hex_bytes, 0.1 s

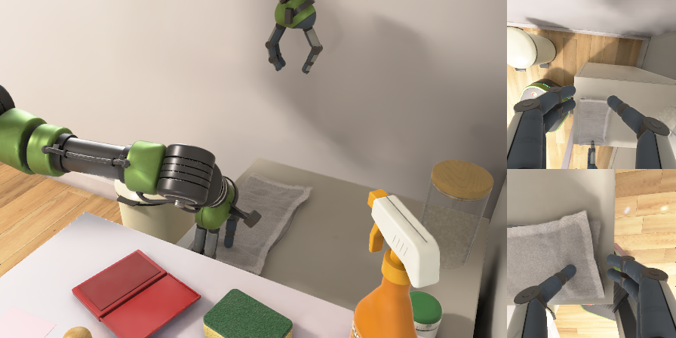R -61 601 642, 2 100 5, -44 5 -90, 44, tips 0 -31 145, 12 30 146, -12 30 146. L 89 392 1033, 0 100 0, 89 0 -45, 45, tips 0 32 145, 12 -31 146, -12 -30 147. Camera 639, 0 55 84, 100 0 0

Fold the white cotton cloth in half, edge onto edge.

8047FD8007FB7EE76A6418007BB801800844801800844800800800800800800800A3B800800800800800800800800800
